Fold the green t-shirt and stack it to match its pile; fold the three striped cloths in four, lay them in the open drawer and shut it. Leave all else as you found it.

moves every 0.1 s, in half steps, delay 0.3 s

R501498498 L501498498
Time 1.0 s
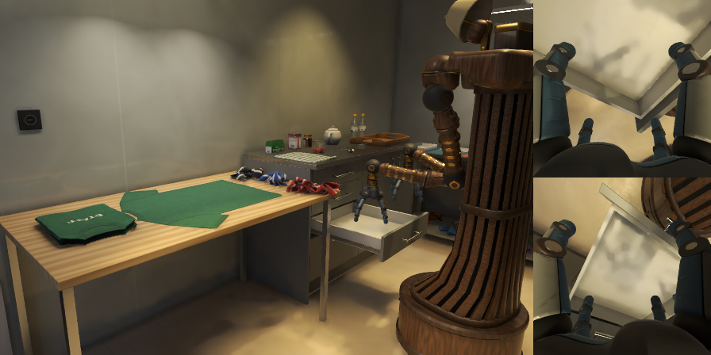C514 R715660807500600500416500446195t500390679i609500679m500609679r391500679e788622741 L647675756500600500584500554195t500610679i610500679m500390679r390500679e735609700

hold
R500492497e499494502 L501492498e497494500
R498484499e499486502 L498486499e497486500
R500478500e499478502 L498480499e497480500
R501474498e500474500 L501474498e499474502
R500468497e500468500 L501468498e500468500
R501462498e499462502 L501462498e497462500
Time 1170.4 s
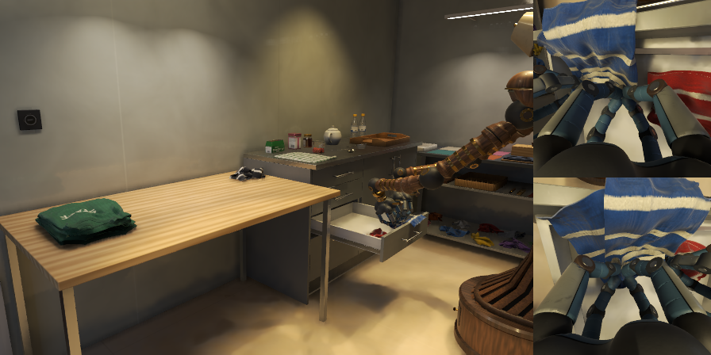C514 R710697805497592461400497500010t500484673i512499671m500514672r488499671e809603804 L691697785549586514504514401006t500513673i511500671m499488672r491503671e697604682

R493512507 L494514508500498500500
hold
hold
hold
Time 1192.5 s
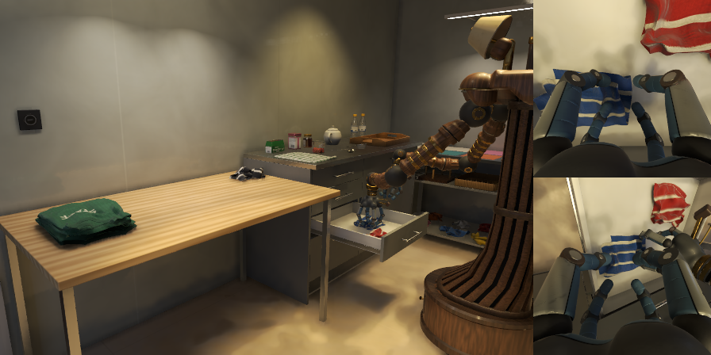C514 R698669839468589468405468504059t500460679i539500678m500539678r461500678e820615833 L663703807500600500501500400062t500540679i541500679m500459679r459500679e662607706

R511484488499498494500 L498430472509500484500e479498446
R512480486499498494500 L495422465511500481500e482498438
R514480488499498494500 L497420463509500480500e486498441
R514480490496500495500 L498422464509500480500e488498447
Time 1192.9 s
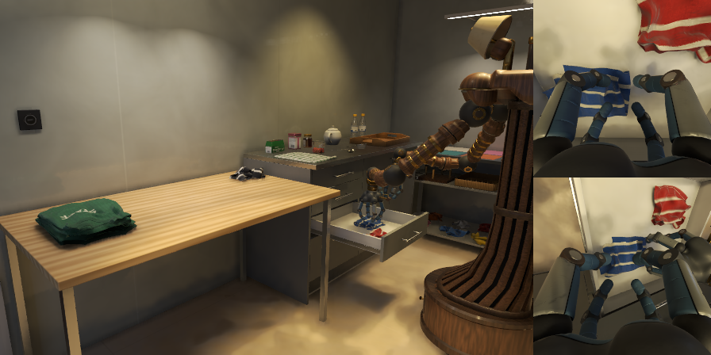C514 R699667838470590468405470504059t500460679i539500678m500539678r461500678e820614834 L663694806502600501501501400062t500540679i541500679m500459679r459500679e659605702

R515482489496500495500 L498422464509500480500e490498449
R514480488499498494500 L498422464509500480500e492496453
R513482489499498494500 L499428467508500481500
R507490493498498496500 L499454480505500489500
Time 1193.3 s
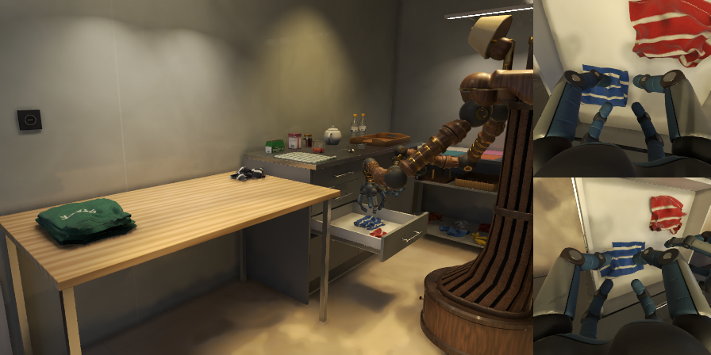C514 R702663836474591467404474503059t500460679i539500678m500539678r461500678e821613835 L663676799516598510502510401062t500540679i541500679m500459679r459500679e656605687

R502496497
hold
hold
R478528489508500496500t500498499i502500500m500502500r498500500 L495482469504500505500t500501500
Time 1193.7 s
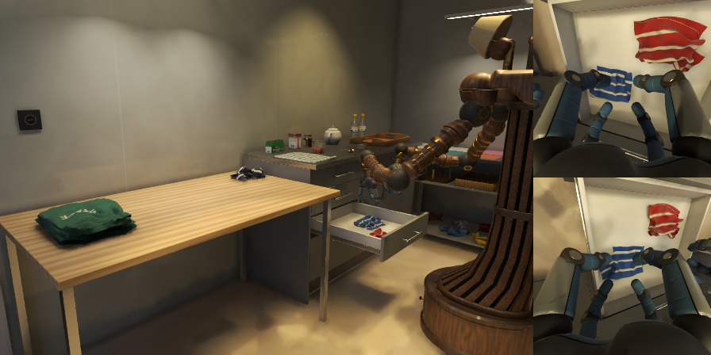C514 R704660834478591465403477503059t500460679i539500678m500539678r461500678e821612836 L663662793527595517504516401062t500540679i541500679m500459679r459500679e655605678

R452556481517502493500i503500500m500503500r497500500 L487466439506498512500t500502500i501500500m500499500r499500500
R442564474521502491500t500497500 L482460428506496512500
R444564475521500491500t500497500i503500500m500503500r497500500e433492501 L484462432506498512500i502500500m500498500r498500500e505496430
R445566478522500493500t500497500i503500500m500503500r497500500e431490500 L486462434505498513500t500501500
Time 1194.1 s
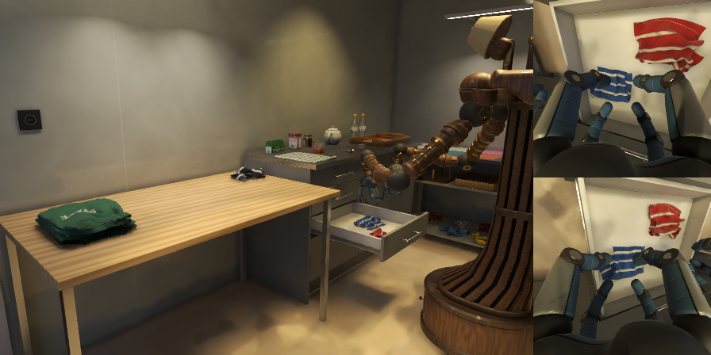C514 R702662834479592467402479502060t500460679i540500678m500540678r460500678e818612837 L662660790525595517503517402062t500541679i541500679m500459679r459500679e656605675

R448564480522502493500t500498500 L486462436505498513500t500501500i502500500
R459556481517502493500 L493464451503500510500t500501500i501500500
R472546485512500494500t500499500i501500500m500501500r499500500 L500464468500500507500t500502500i501500500m500499500r499500500
R476544488509500494500 L502466477499500509500t500501500i501500500
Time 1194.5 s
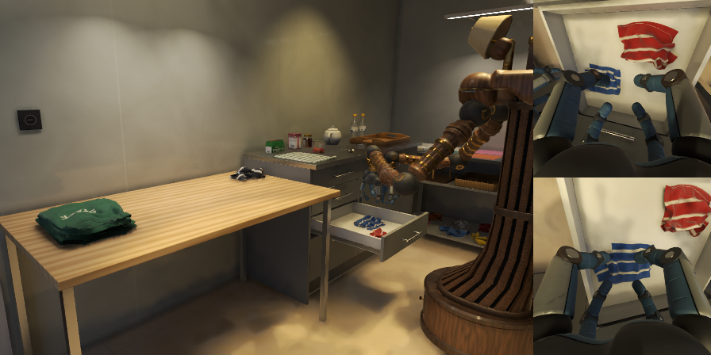C514 R690677829486597482401486500067t500456679i543500678m500543678r457500678e804611836 L658652775515596523503523403065t500542679i542500679m500457679r457500679e658605657

R476544488509500494500 L503466478499500509500t500502500i502500500m500498500r498500500
R476542488509500494500 L505466476500498507500t500501500i501500500
R479540488510500493500i501500500m500501500r499500500 L503466475500498507500t500501500i502500500m500498500r498500500
R479542488510500493500 L503466475500500507500t500501500i501500500
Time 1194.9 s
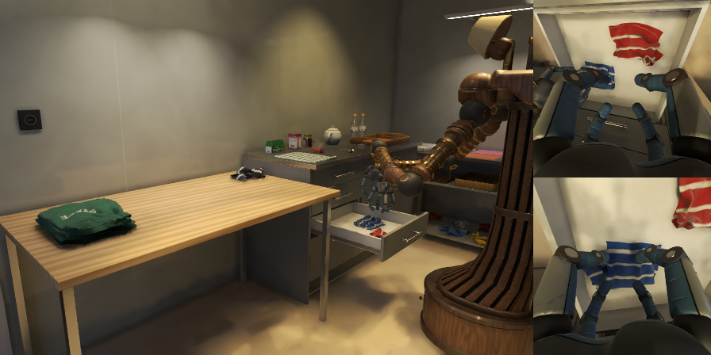C514 R683688826492599490400491499070t500455679i545500679m500545679r455500678e792610834 L657645768508596525502525403067t500544679i544500679m500457679r457500679e659604649

R479540488509500494500 L502468480498500506500
R489530492e468492490 L504480488
R498522499 L504492498499500502500
R502518501
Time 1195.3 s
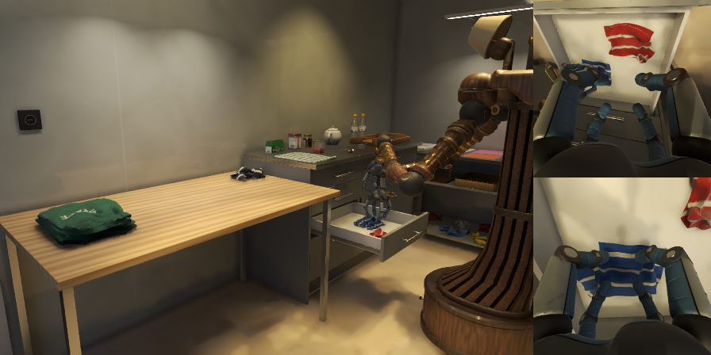C514 R677699823499600498400499499071t500455679i545500679m500545679r455500679e781609830 L657637761501597525501525403071t500545679i545500679m500455679r455500679e658602645

R503516500
R503516500
R501516498
R503510500
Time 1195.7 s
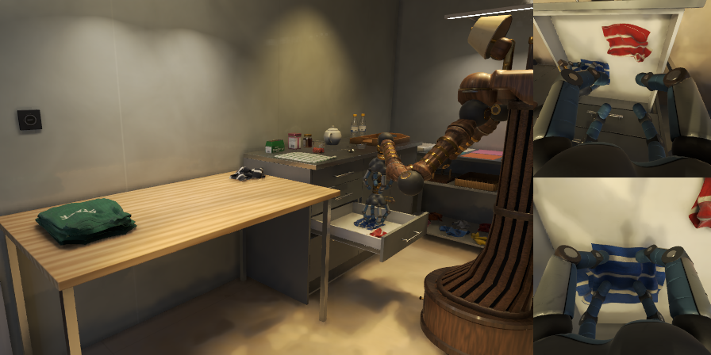C514 R676705822500600500400500499071t500455679i546500679m500546679r454500679e776608828 L657634760500597524501524403072t500546679i546500679m500454679r454500679e657600645

hold
L503498500
hold
hold
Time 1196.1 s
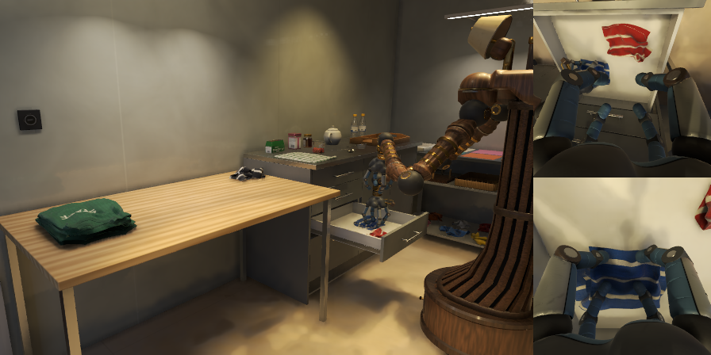C514 R676709822500600500400500499071t500455679i546500679m500546679r454500679e776609826 L657634760500597524501524403072t500546679i546500679m500454679r454500679e657600645

hold
hold
L504498501
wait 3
R501502498
